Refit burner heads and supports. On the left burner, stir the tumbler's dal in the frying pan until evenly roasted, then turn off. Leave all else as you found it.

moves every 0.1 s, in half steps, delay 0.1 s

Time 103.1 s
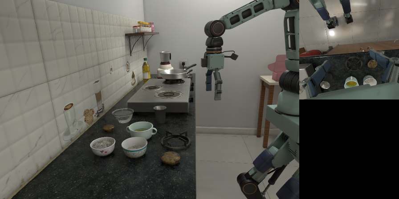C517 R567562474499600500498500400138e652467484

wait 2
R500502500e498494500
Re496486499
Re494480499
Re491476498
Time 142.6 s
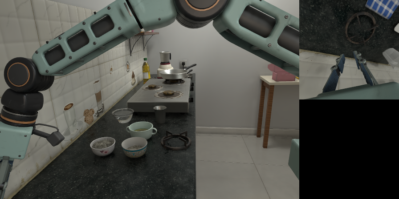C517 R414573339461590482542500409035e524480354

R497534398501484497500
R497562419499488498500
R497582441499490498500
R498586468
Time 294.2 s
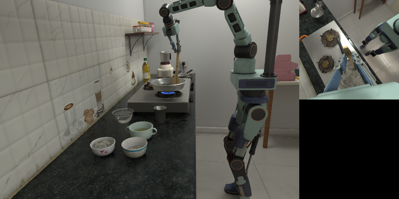C517 R549522627528591532585492447020e611453574

R477516455484512513500
R466516469488512518500
R459512491498510520500
R462504513508510519500
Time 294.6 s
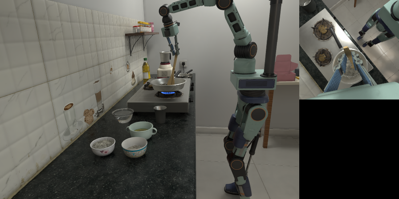C517 R543525619521596520581494441020e611453576

R482494531515510511500
R505486539518510501500
R525488520510508494500
R534492495499508487500e499504492
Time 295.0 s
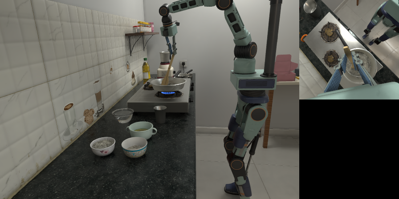C517 R541523625517594528576505435020e611453575

R527496487
hold
hold
R499500503499500498500
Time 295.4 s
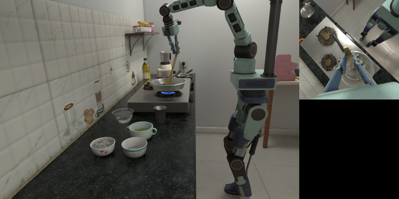C517 R545523623523594526574501433020e611453574

hold
hold
R502498499
hold
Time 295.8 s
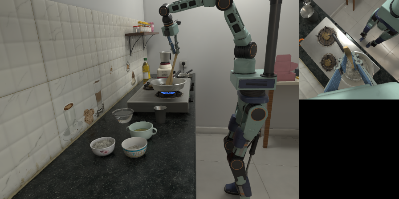C517 R545523624524594526574500433020e610454574

hold
hold
hold
hold
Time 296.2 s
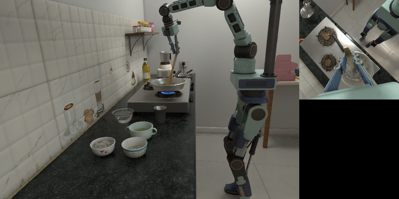C517 R545523624523594526574500433020e611454574

R500494522508496499500
R499490539516492498500
R482494540516492507500
R462502529511490515500
